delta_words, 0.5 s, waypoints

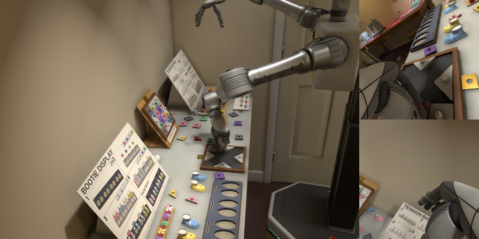R 126 361 1646, -5 100 2, -94 -5 33, 104, tips 9 -10 133, 25 112 135, 7 113 135, -11 113 131. L 134 858 1294, 3 100 -5, -35 6 94, 1, tips 17 -38 122, 19 -61 124, 7 -47 75, -11 -44 67. Camera 880, -3 47 88, 100 6 0

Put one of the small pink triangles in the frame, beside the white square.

R right 0 tipaway 0 L left 1 down 2 away 3 tipaway 0 close 1t500500499i500501500m500500500r500501499
